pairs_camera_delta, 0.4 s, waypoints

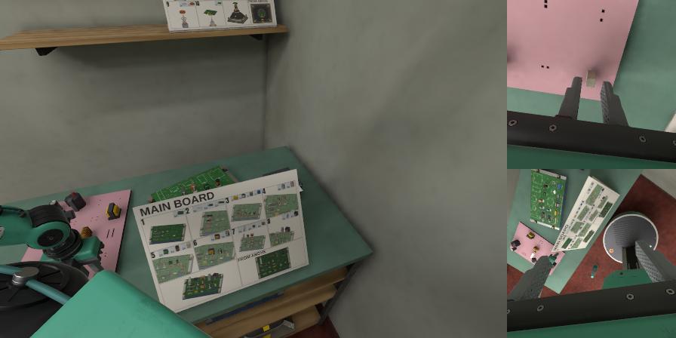R 120 -244 200, -13 65 75, 86 45 -24, 110. L -438 280 602, 0 76 64, 96 -18 21, 25. Base. Camera 1442, 0 -76 -65

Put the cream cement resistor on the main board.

R: position x=+0 y=+0 z=+0 | L: position x=-2 y=+18 z=+16 rotation rx=-0.1 ry=-0.4 rz=-0.3
